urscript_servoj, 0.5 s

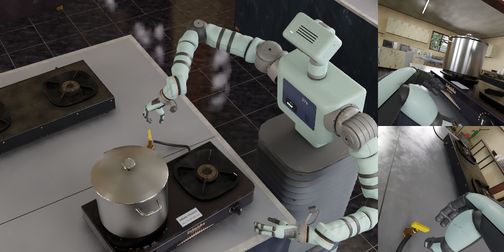R joints 86 79 -82 109 88 -92 123, 536 -332 159, -5 4 -100, 77 -63 -7, 30, tips 12 18 104, 16 60 105, 3 60 105. L joints -4 30 14 114 113 -55 14, 431 261 122, 21 -90 -38, -95 -10 -31, 55, tips 13 -6 105, 18 -73 105, 3 -73 105. Torso joints 223. Camera 1173 994 1524, -37 -62 -69, -86 50 1
servoj([1.4957, 1.3713, -1.4389, 1.9063, 1.5274, -1.6028, 2.1512]) # right
rq_move(161) # right
set_thumb([0.012, 0.018, 0.104]) # right
set_index([0.016, 0.060, 0.105]) # right
set_middle([0.003, 0.060, 0.105]) # right
servoj([-0.0741, 0.5160, 0.2480, 1.9886, 1.9798, -0.9674, 0.2401]) # left
rq_move(82) # left
set_thumb([0.013, -0.006, 0.105]) # left
set_index([0.018, -0.073, 0.105]) # left
set_middle([0.003, -0.073, 0.105]) # left
set_torso([0.223])

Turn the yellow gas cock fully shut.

servoj([1.5811, 1.4872, -1.4218, 2.1054, 1.6674, -1.7343, 2.2550]) # right
rq_move(81) # right
set_thumb([0.012, 0.006, 0.104]) # right
set_index([0.018, 0.073, 0.105]) # right
set_middle([0.004, 0.073, 0.105]) # right
servoj([-0.0735, 0.5156, 0.2467, 1.9879, 1.9780, -0.9669, 0.2403]) # left
set_index([0.018, -0.074, 0.105]) # left
set_middle([0.003, -0.072, 0.105]) # left
